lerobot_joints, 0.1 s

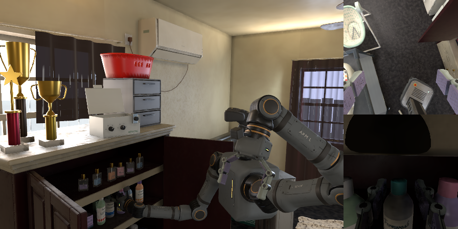R joints 16 8 83 -84 -50 84, 647 -447 140, 62 -77 12, -78 -63 0, 47. L joints 48 121 107 115 -108 -142, 305 462 500, 39 19 -90, 48 -88 2, 106. Torso joints 885. Camera 604 1057 762, -20 -97 -11, -98 20 1
{"right_j1.pos": 16.0, "right_j2.pos": 8.4, "right_j3.pos": 82.8, "right_j4.pos": -83.5, "right_j5.pos": -49.6, "right_j6.pos": 84.3, "right_grip.pos": 44, "left_j1.pos": 48.2, "left_j2.pos": 120.8, "left_j3.pos": 106.6, "left_j4.pos": 114.5, "left_j5.pos": -108.1, "left_j6.pos": -141.9, "left_grip.pos": 100, "t1.pos": 885.4}

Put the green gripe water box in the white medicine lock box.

{"right_j1.pos": 17.1, "right_j2.pos": 9.3, "right_j3.pos": 81.3, "right_j4.pos": -82.8, "right_j5.pos": -49.3, "right_j6.pos": 84.8, "right_grip.pos": 44, "left_j1.pos": 48.3, "left_j2.pos": 120.8, "left_j3.pos": 106.6, "left_j4.pos": 114.5, "left_j5.pos": -108.3, "left_j6.pos": -141.9, "left_grip.pos": 100, "t1.pos": 885.4}
